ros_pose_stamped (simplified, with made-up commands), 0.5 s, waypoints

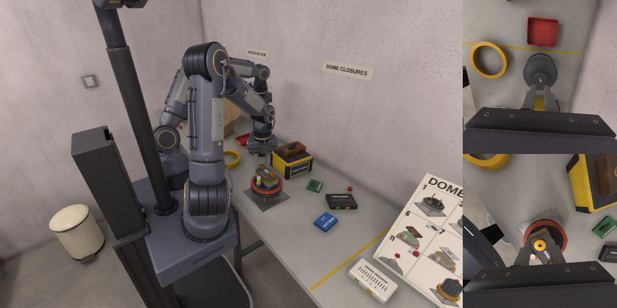R 372 -40 1006, 0 1 -100, 92 -39 0, 34. L 566 229 1069, 0 0 -100, 100 0 0, 16. Base. Camera -90 -644 1548, 40 74 -54, 86 -51 -7
right_pose: {position: {x: 0.3717, y: -0.0400, z: 1.0057}, orientation: {x: -0.832, y: -0.554, z: 0.000, w: 0.003}}
right_gripper: {position: 0.0345}
left_pose: {position: {x: 0.5659, y: 0.2289, z: 1.0686}, orientation: {x: -0.707, y: -0.707, z: 0.001, w: 0.001}}
left_gripper: {position: 0.0160}
base: {forward: 0.0000, left: 0.0000, turn_left: 0.000}

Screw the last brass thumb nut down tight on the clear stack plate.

right_pose: {position: {x: 0.3710, y: -0.0399, z: 1.0055}, orientation: {x: -0.378, y: -0.926, z: -0.002, w: 0.003}}
left_pose: {position: {x: 0.5658, y: 0.2289, z: 1.0688}, orientation: {x: -0.707, y: -0.707, z: 0.000, w: 0.000}}
base: {forward: 0.0000, left: 0.0001, turn_left: 0.000}
